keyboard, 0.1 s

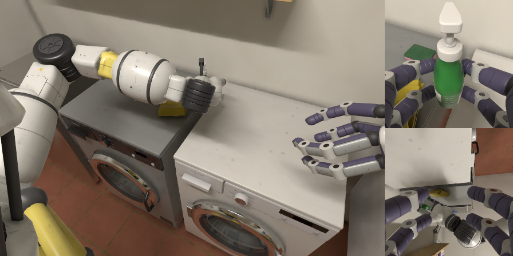R 300 456 377, -61 64 47, -62 0 -79, 70, tips 29 -48 235, 29 47 235, -29 47 235, -29 -48 235. L 27 591 799, 7 54 84, 100 0 -8, 40, tips 29 32 234, 29 -33 234, -29 -36 234, -29 34 235. Camera 704, -3 73 69, 100 4 0

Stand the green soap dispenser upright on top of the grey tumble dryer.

L> a17 w15 q4 x15
